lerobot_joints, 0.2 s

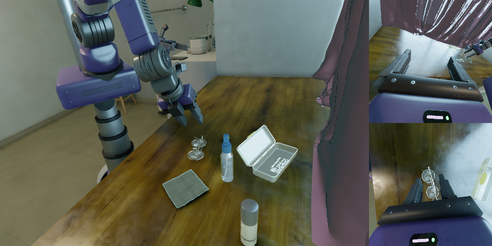R joints 80 28 0 115 50 34 5, 204 -508 873, 46 19 -87, 70 -67 22, 43. L joints 20 45 3 125 91 59 14, 437 32 1004, 36 -92 -16, -90 -39 18, 94. Torso joints 273. Camera -50 -1037 1164, 35 82 -45, 89 -45 -11
{"right_j1.pos": 79.7, "right_j2.pos": 28.2, "right_j3.pos": 0.2, "right_j4.pos": 115.1, "right_j5.pos": 49.5, "right_j6.pos": 34.4, "right_j7.pos": 5.0, "right_grip.pos": 46, "left_j1.pos": 19.6, "left_j2.pos": 45.0, "left_j3.pos": 3.3, "left_j4.pos": 124.8, "left_j5.pos": 90.9, "left_j6.pos": 59.3, "left_j7.pos": 14.1, "left_grip.pos": 100, "t1.pos": 273.3}

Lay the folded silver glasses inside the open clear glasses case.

{"right_j1.pos": 75.4, "right_j2.pos": 29.0, "right_j3.pos": -1.3, "right_j4.pos": 115.6, "right_j5.pos": 46.8, "right_j6.pos": 26.7, "right_j7.pos": 6.3, "right_grip.pos": 46, "left_j1.pos": 19.6, "left_j2.pos": 45.0, "left_j3.pos": 3.3, "left_j4.pos": 124.8, "left_j5.pos": 90.9, "left_j6.pos": 59.3, "left_j7.pos": 14.1, "left_grip.pos": 100, "t1.pos": 273.3}
